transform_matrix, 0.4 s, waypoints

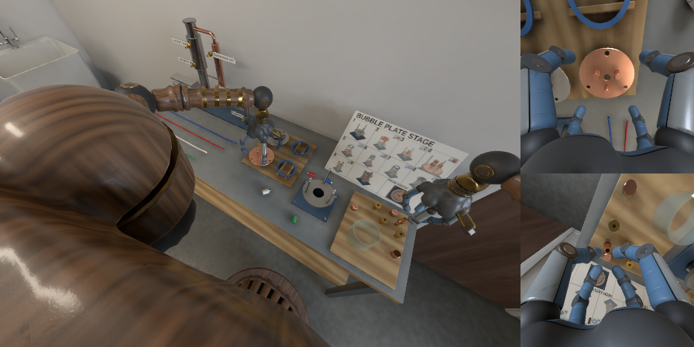R 658 -238 955, 0 0 -100, 21 98 0, 35, tips 0 -28 179, 27 0 179, 0 27 179, -27 0 179. L 605 431 902, 0 0 -100, -71 -71 0, 149, tips 0 84 179, 84 0 179, 0 -84 179, -84 0 179. Camera 94 45 1609, 45 35 -82, 61 -79 0
right matrix: -0.979 0.206 0.001 0.658 0.206 0.979 0.004 -0.238 0.000 0.004 -1.000 0.955; gripper: 0.035; thumb: 0.000 -0.028 0.179; index: 0.027 0.000 0.179; middle: 0.000 0.027 0.179; ring: -0.027 0.000 0.179
left matrix: 0.707 -0.707 -0.002 0.605 -0.707 -0.707 0.001 0.431 -0.002 0.001 -1.000 0.902; gripper: 0.149; thumb: 0.000 0.084 0.179; index: 0.084 0.000 0.179; middle: 0.000 -0.084 0.179; ring: -0.084 0.000 0.179

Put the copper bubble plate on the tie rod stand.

right gripper: 0.036; index: 0.028 0.000 0.179
left matrix: 0.702 -0.712 -0.003 0.604 -0.712 -0.702 0.000 0.432 -0.002 0.002 -1.000 0.852; thumb: 0.000 0.085 0.179
